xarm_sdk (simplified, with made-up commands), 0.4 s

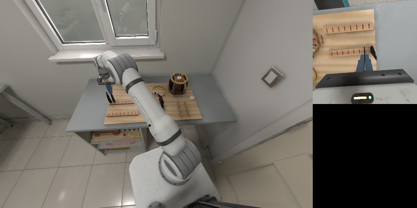R 678 242 153, -19 6 -98, 28 96 0, 2. Base. Head -20 52. Camera -5 124 760, 58 -22 -78, -35 -94 0
arm.set_servo_cartesian([677.8, 242.5, 152.9, 179.8, -11.2, 163.6])
arm.set_gripper_position(15)
base.move(0.0, 0.0, 0.0)
head.move(-20.3, 51.7)

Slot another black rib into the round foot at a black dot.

arm.set_servo_cartesian([637.3, 206.5, 191.5, 181.9, -8.8, 148.8])
arm.set_gripper_position(0)
